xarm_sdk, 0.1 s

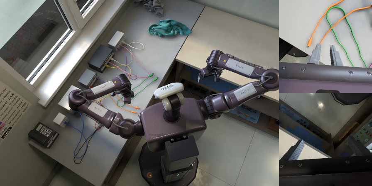R 329 -336 233, 0 0 -100, 0 100 0, 110. L 372 198 101, 1 0 -100, 99 -16 1, 23. Base. Camera -289 146 1561, 43 -2 -90, -22 -97 -8
right.set_servo_cartesian([328.7, -336.3, 233.0, 179.9, -0.2, -180.0])
right.set_gripper_position(850)
left.set_servo_cartesian([372.3, 198.3, 100.7, 179.5, -0.2, 81.1])
left.set_gripper_position(177)
base.move(0.0, 0.0, 0.0)

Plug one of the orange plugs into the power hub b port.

right.set_servo_cartesian([328.8, -336.5, 233.0, 179.9, -0.2, -180.0])
left.set_servo_cartesian([337.1, 192.7, 96.4, 179.9, -0.1, 67.6])
